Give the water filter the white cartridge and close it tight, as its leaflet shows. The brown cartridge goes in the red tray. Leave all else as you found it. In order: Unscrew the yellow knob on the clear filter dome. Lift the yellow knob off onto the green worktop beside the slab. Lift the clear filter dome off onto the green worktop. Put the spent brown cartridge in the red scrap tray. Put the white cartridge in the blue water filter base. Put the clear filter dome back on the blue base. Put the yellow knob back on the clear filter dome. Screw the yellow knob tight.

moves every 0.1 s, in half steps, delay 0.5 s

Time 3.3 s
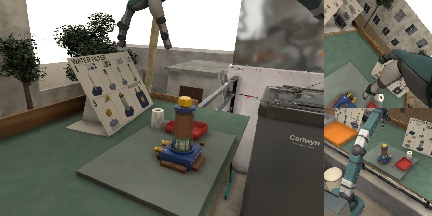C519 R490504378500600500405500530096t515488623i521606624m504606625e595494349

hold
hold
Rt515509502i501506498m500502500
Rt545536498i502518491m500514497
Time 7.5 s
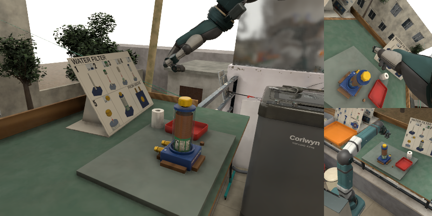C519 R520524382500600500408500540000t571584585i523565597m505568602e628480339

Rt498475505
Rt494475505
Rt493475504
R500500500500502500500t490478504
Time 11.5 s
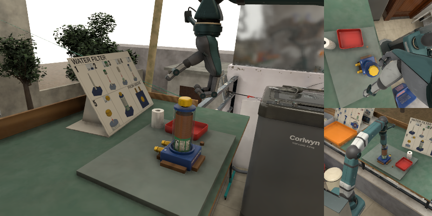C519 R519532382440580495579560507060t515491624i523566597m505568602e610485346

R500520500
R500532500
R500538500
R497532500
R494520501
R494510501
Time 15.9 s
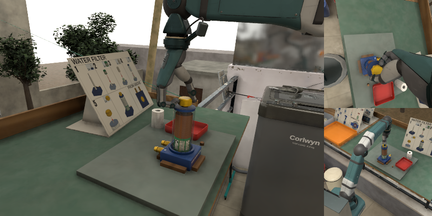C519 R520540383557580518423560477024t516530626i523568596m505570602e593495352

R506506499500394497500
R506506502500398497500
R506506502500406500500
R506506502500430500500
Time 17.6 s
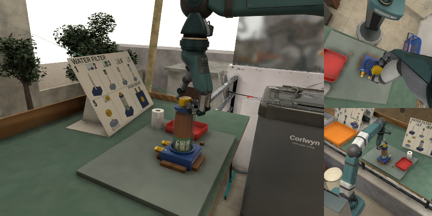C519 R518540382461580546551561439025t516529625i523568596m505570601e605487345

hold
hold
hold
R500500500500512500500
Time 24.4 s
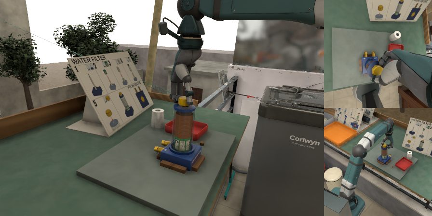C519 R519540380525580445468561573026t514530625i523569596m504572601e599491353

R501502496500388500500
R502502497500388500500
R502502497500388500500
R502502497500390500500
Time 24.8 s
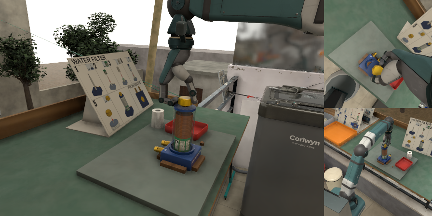C519 R520540381555580474428561534026t513530625i523569596m504572601e594495353

R503502500500390500500
R503502500500392500500
R503502500500392500500
R504502501500394500500
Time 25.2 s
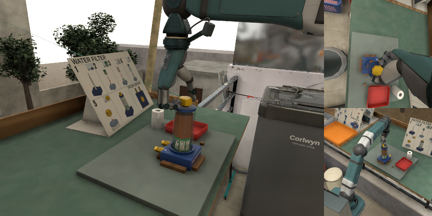C519 R520540383553580529430560462026t513530625i523569596m504572601e594494351

R504502501500398500500
R503502502501408498500
R502502501500432497500
R502502501498456499500
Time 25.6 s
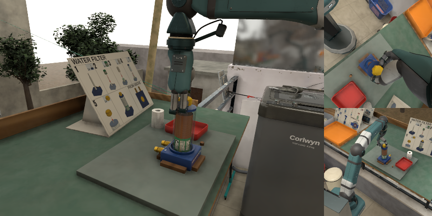C519 R519540383515580558479560423026t513530625i523569596m504572601e598491348

R502502501500478500500
hold
hold
Rt503491500i500499500m500499500
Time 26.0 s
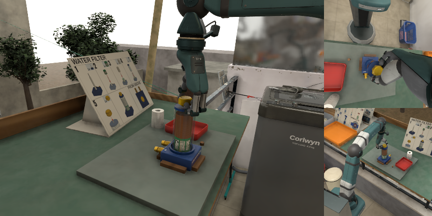C519 R518540383471580553537561430026t513530625i523569596m504572601e604488346

Rt506489501i500499500m500499500
Rt506488501i500501500m500501500
Rt502489500i500501500m500501500
Rt498496499
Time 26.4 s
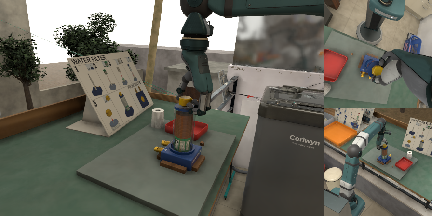C519 R518540383461580546551560439026t513530625i523569596m504572601e605487346

Rt496500499
hold
hold
hold
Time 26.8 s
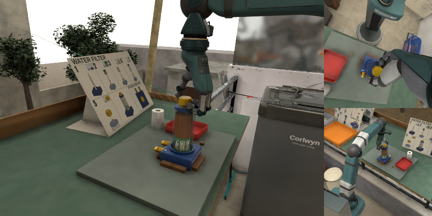C519 R518541383461580546551560439036t519519625i523569596m504572601e605487346

R498500499500512500500
R500500497500528500500
R498500496500552500500
R498498496500574500500t500501500
R497500498500592500500
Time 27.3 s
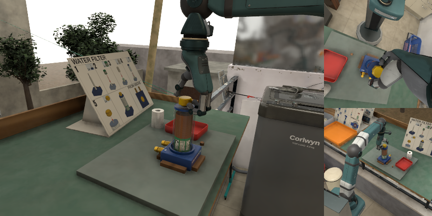C519 R518540383461580546551560439039t515517624i523569596m504572601e605487346

R496500499500602500500
R494500501500606500500
R493500502500608500500
R495502503500610500500
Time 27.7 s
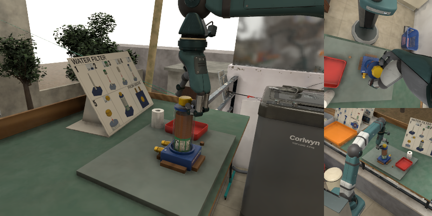C519 R518540383472580553537560429038t515517624i523569596m504572601e603488346

R496502505500612500500
R498500506500612500500
R498500506500612500500
R499500504500612500500
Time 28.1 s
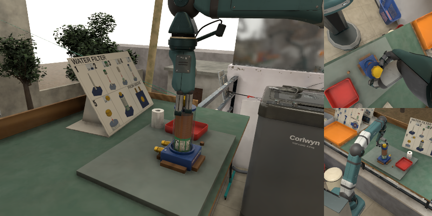C519 R519540383515580558480560423038t515518624i523569596m504572601e597491348

R501500506502612501500
R501498506502612501500
R503498505500612500500
R502500504500612500500
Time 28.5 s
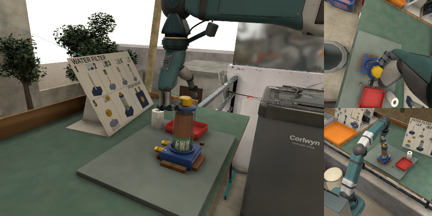C519 R519540382554580528429560463038t515518624i523569596m504572601e593495351

R505500504502610501500
R506500502500608500500
R506498502500608500500
R504500501500606500500
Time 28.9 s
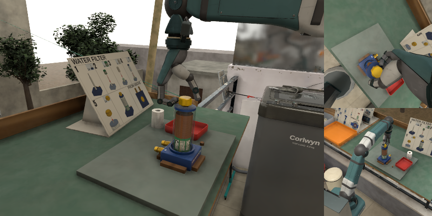C519 R520540382556580479425560528038t515518624i523569596m504572601e594495354

R506500499500606500500
R504500498500604500500
R504500498500604500500
R504500495500602500500
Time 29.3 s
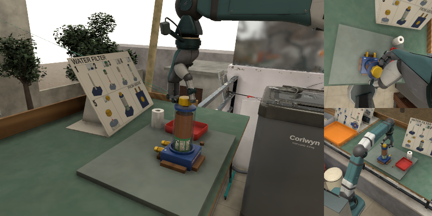C519 R519540381528580446464560571038t515518624i523569596m504572601e600491353

R504500495500600500500
R502500497500592500500
R501500496500582500500
R498500496500562500500
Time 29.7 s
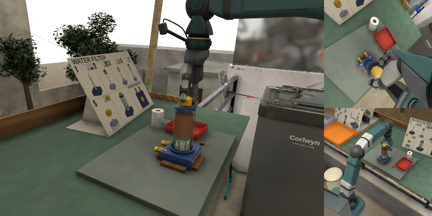C519 R518540381475580445533560573038t515518624i523569596m504572601e606488350

R496500499498538499500
R494500501498518499500
R497500500
R500500500500500500500
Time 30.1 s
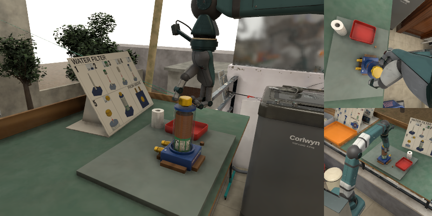C519 R518540382445580476573560532038t515518624i523569596m504572601e609486347

hold
Rt500508500
Rt498508500
Rt499512499
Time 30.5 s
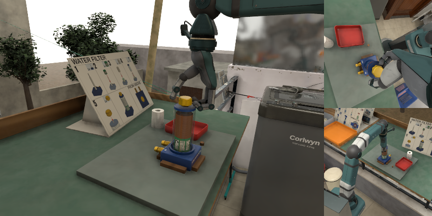C519 R517540382440580495580560506038t515518624i523569596m504572601e609486346

Rt500513498
Rt501512498
Rt502513497
Rt501513497
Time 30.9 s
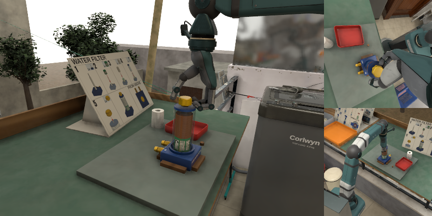C519 R517540382440580495580560506034t515521625i523569596m504572601e609486346

hold
Rt500513497
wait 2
R500502500500486500500
R500502500500470500500
R500502503500446500500
R498502503500422500500
R498502503500408500500
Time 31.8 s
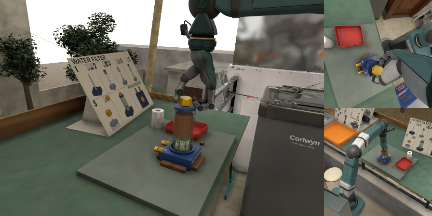C519 R517540382440580495580560506026t514531624i523570596m504573601e609486346

R499502502500402500500
R499502502500398500500
R498502503500398500500
R497502500500396500500
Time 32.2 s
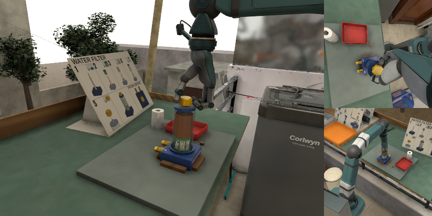C519 R517540381443580482576560524026t514531624i523570596m504573601e609486347

R497502500500396500500
R497502500500396500500
R497502500500394500500
R498502499500392500500
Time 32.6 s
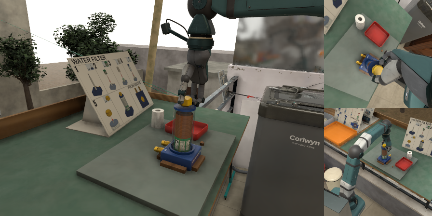C519 R518540380469580449542560568026t514531624i523571596m504574601e606487349

R498502499500390500500
R498502499500390500500
R500502497500390500500
R500502497500388500500
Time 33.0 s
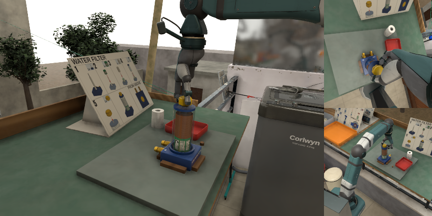C519 R519540380513580441483560578026t514531624i523571596m504574601e601490352

R500502497500388500500
R500502497500390500500
R501502498500390500500
R501502498500388500500
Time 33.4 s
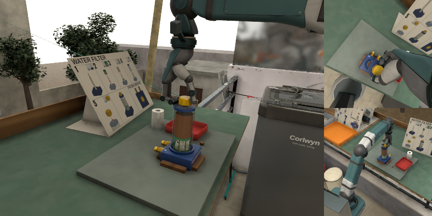C519 R520540381552580468432560542026t514531624i523571596m504574601e596494353

R501502498500390500500
R503502500500390500500
R503502500500390500500
R503502500500392500500
